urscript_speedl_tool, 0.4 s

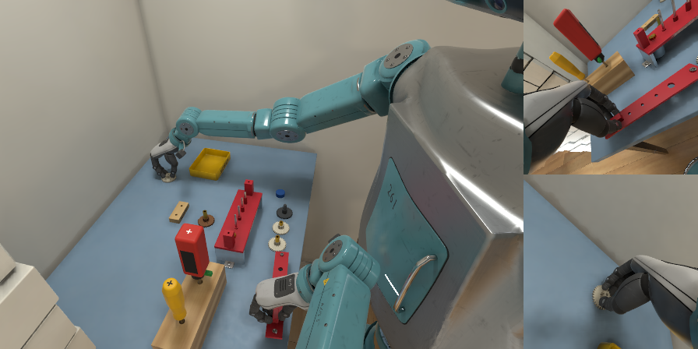R -304 635 778, 0 100 0, -97 0 25, 12, tips 15 32 124, 24 60 126, 6 60 125. L 27 593 293, 0 100 0, 100 0 -7, 7, tips 15 -36 124, 24 -58 126, 6 -59 125. Base. Camera 657, 0 63 77, 100 0 0

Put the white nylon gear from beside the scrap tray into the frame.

speedl(in_tool([0.000, 0.002, -0.082, 0.00, 0.00, 0.00]), a=5) # right
rq_move(255) # right
set_thumb([0.002, 0.012, -0.003]) # right
set_index([0.000, -0.004, 0.000]) # right
set_middle([0.000, -0.005, -0.002]) # right
speedl(in_tool([0.000, 0.000, 0.000, 0.00, 0.00, 0.00]), a=5) # left
rq_move(255) # left
set_thumb([0.000, 0.000, 0.000]) # left
set_index([0.000, 0.000, 0.000]) # left
set_middle([0.000, 0.000, 0.000]) # left
set_base([0.000, 0.000, 0.000])
